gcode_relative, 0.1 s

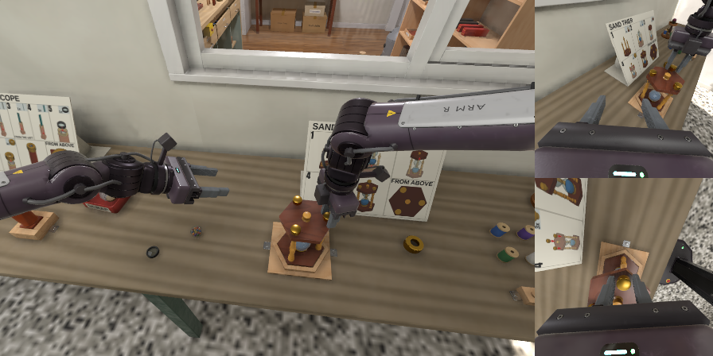R 497 -106 1007, 0 0 -100, -95 -30 0, 31. L 526 173 1072, 49 -70 -53, -82 -58 1, 64. Base. Head 6 47. Camera 136 10 1523, 68 7 -73, 10 -99 0

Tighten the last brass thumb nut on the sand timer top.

T1 G91 G1 X-0.8 Y-0.1 Z0.0 A-0.2 B-0.4 C12.9 S31.0
